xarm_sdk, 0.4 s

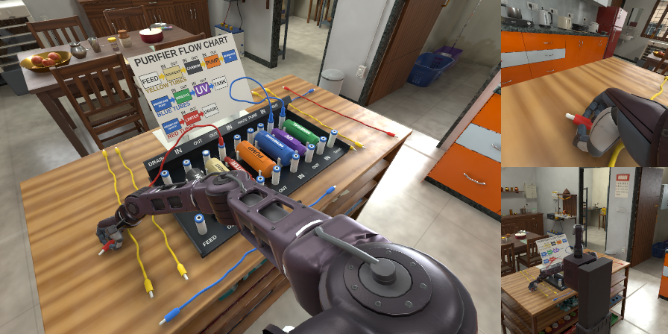R 589 56 0, -21 46 -86, 92 38 -2, 4, tips 15 26 90, 15 49 91, 5 36 61, -8 34 55, -18 33 49. Base. Head -41 46. Camera 112 -54 616, 53 -45 -72, -65 -76 0
arm.set_servo_cartesian([588.6, 56.4, -0.2, -178.8, -30.1, 111.9])
arm.set_gripper_position(41)
arm.move_thumb(14.5, 26.3, 90.0)
arm.move_index(15.3, 49.0, 91.3)
arm.move_middle(4.9, 36.4, 60.5)
arm.move_ring(-8.3, 34.1, 54.6)
arm.move_little(-18.1, 32.6, 49.5)
base.move(0.0, 0.0, 0.0)
head.move(-40.7, 45.7)

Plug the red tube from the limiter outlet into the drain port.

arm.set_servo_cartesian([588.1, 56.2, 9.0, -178.6, -30.2, 111.8])
arm.set_gripper_position(0)
arm.move_thumb(17.6, 45.9, 78.7)
arm.move_index(19.3, 30.8, 78.6)
arm.move_middle(5.1, 36.6, 56.0)
arm.move_ring(-8.3, 34.1, 51.3)
arm.move_little(-16.5, 32.6, 46.3)
